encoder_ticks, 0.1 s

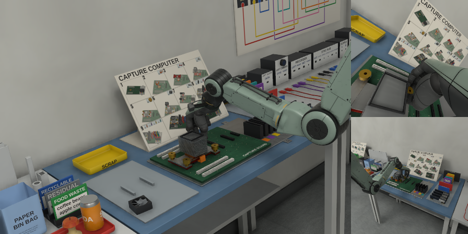R joints -10 20 89 -14 -74 23, 708 85 851, 1 1 -100, 97 -22 1, 14, tips 14 39 148, 31 68 149, 8 75 151, -13 51 68. Torso joints 658. Base. Camera -389 1007 1493, 74 -56 -36, -63 -76 -11
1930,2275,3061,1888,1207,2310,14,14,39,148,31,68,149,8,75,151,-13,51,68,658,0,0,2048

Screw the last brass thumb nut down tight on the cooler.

1929,2276,3059,1885,1205,2316,15,15,39,147,31,70,149,8,76,151,-13,51,68,658,0,0,2048
